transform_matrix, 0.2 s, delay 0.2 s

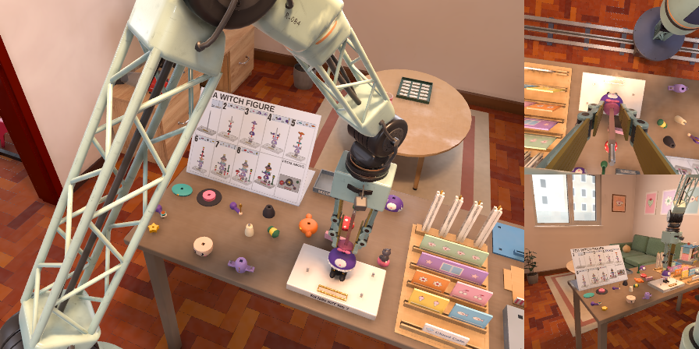R 567 -385 169, 0 0 -100, 1 100 0, 38. Camera -125 -415 956, 70 27 -66, 38 -92 3
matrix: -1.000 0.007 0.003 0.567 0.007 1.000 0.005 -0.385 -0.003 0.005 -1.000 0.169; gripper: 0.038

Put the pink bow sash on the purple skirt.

matrix: -1.000 0.015 0.004 0.568 0.015 1.000 0.002 -0.385 -0.003 0.002 -1.000 0.147; gripper: 0.034
